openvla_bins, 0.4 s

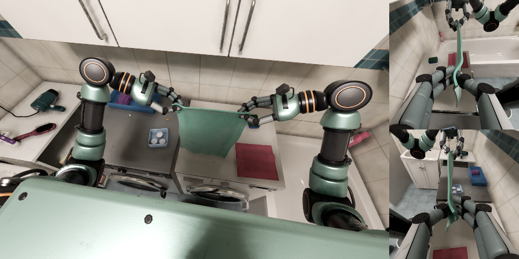R 162 -53 467, -82 12 56, 14 -90 40, 0, tips 0 -8 146, 12 3 147, -12 4 148. L -59 -81 483, 84 32 43, -14 91 -40, 0, tips 0 7 146, 12 -6 148, -12 -5 147. Base. Head 9 57. Camera 1640, 0 -54 -84

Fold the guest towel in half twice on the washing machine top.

128 128 128 128 128 128 0 128 128 128 128 128 128 128 128 128 128 128 128 128 128 128 0 128 128 128 128 128 128 128 128 128 128 128 128 128 128
